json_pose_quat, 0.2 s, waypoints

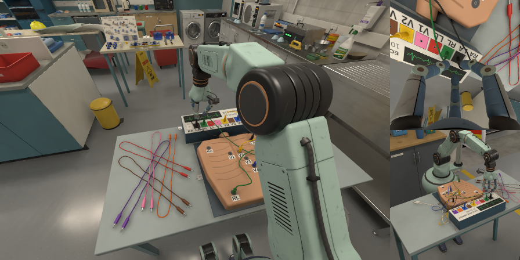R 561 55 159, -1 0 -100, 6 100 0, 26, tips 0 -21 147, 18 10 147, -18 11 147. Base. Head -13 46. Camera 57 192 586, 68 -16 -72, -22 -97 0
{"arm": {"position": [0.561, 0.055, 0.159], "rotation": [0.003, -0.028, -1.000, -0.001], "gripper": 0.026, "thumb": [0.000, -0.021, 0.147], "index": [0.018, 0.010, 0.147], "middle": [-0.018, 0.011, 0.147]}, "base": [0.000, 0.000, 0.000], "head": [-0.224, 0.799]}

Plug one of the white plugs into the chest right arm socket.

{"arm": {"position": [0.518, -0.006, 0.167], "rotation": [0.009, -0.096, -0.994, 0.051], "gripper": 0.018, "thumb": [0.000, -0.018, 0.147], "index": [0.015, 0.009, 0.147], "middle": [-0.016, 0.009, 0.146]}, "head": [-0.223, 0.799]}
